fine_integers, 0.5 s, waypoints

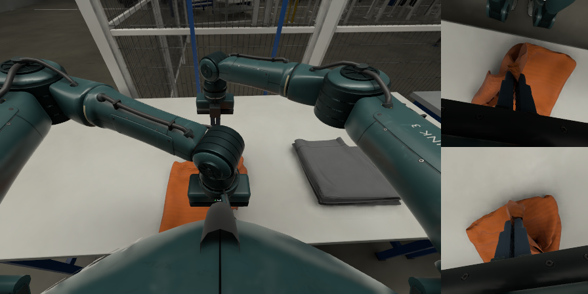R 556 15 964, 1 1 -100, 0 -100 -1, 3. L 265 2 965, 0 1 -100, 0 100 1, 5. Base. Head 0 48. Camera 108 -1 1360, 67 0 -74, 0 -100 0
55606,1545,96380,-31322,-65,-104,275,26492,229,96539,-42,31410,113,542,0,0,0,-18,8387

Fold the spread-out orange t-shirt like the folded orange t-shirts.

55626,1597,96374,-31342,-65,-103,14,26504,287,96542,-40,31413,85,443,141,6442,0,-27,8388
